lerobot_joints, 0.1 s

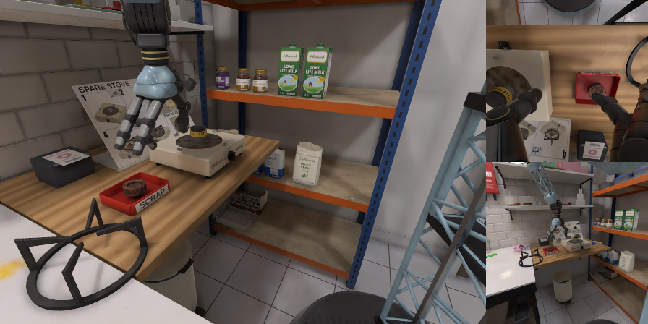R joints -14 74 -39 104 -99 -33 35, 641 -200 168, 0 -8 -100, 39 92 -7, 92, tips 0 -59 176, 30 124 157, 0 57 178, -30 124 157. Torso joints 822. Base. Camera 379 395 379, 9 -90 -43, -99 -10 1
{"j1.pos": -14.4, "j2.pos": 74.3, "j3.pos": -39.1, "j4.pos": 104.1, "j5.pos": -98.8, "j6.pos": -33.1, "j7.pos": 35.4, "grip.pos": 61, "thumb_x.pos": 0.0, "thumb_y.pos": -58.8, "thumb_z.pos": 175.6, "index_x.pos": 30.3, "index_y.pos": 124.4, "index_z.pos": 156.8, "middle_x.pos": 0.0, "middle_y.pos": 57.0, "middle_z.pos": 177.7, "ring_x.pos": -30.3, "ring_y.pos": 124.1, "ring_z.pos": 157.5, "t1.pos": 822.0, "forward.pos": 0.0, "left.pos": 0.0, "turn_left.pos": 0.0}

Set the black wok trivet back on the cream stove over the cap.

{"j1.pos": -19.0, "j2.pos": 73.0, "j3.pos": -37.4, "j4.pos": 105.6, "j5.pos": -100.2, "j6.pos": -30.1, "j7.pos": 33.8, "grip.pos": 61, "thumb_x.pos": 0.0, "thumb_y.pos": -58.6, "thumb_z.pos": 175.5, "index_x.pos": 30.3, "index_y.pos": 124.6, "index_z.pos": 156.6, "middle_x.pos": 0.0, "middle_y.pos": 57.4, "middle_z.pos": 177.7, "ring_x.pos": -30.3, "ring_y.pos": 123.8, "ring_z.pos": 157.7, "t1.pos": 820.7, "forward.pos": 0.0, "left.pos": 0.0, "turn_left.pos": 0.0}
